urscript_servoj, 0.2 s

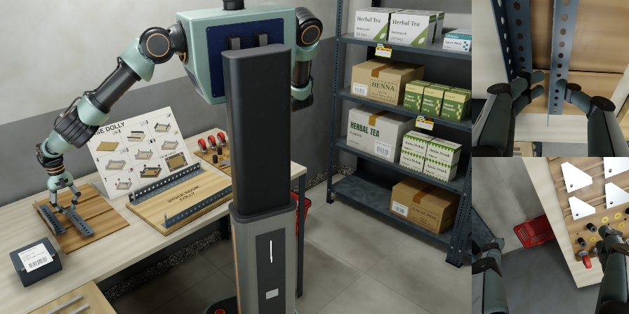R joints 20 10 90 10 -109 -90, 514 -300 221, 0 0 -100, 0 100 0, 126, tips 0 -75 146, 12 74 147, -12 74 147. L joints -14 54 66 61 -67 88, 287 616 85, -7 -2 -100, 33 -94 0, 16, tips 0 17 145, 12 -16 147, -12 -16 147. Torso joints 917. Base. Camera -1098 413 895, 84 -28 -46, -35 -94 -6
servoj([0.3432, 0.1810, 1.5641, 0.1809, -1.9076, -1.5720]) # right
rq_move(0) # right
set_thumb([0.000, -0.075, 0.146]) # right
set_index([0.012, 0.074, 0.147]) # right
set_middle([-0.012, 0.074, 0.147]) # right
servoj([-0.2421, 0.9352, 1.1577, 1.0624, -1.1698, 1.5428]) # left
rq_move(223) # left
set_thumb([0.000, 0.017, 0.145]) # left
set_index([0.012, -0.016, 0.147]) # left
set_middle([-0.012, -0.016, 0.147]) # left
set_torso([0.917])
set_base([0.000, 0.000, 0.0000])

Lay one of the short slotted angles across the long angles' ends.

servoj([0.3420, 0.1813, 1.5667, 0.1814, -1.9086, -1.5715]) # right
servoj([-0.3018, 0.9316, 1.1767, 1.0828, -1.1175, 1.5469]) # left
set_base([0.000, 0.000, 0.0002])
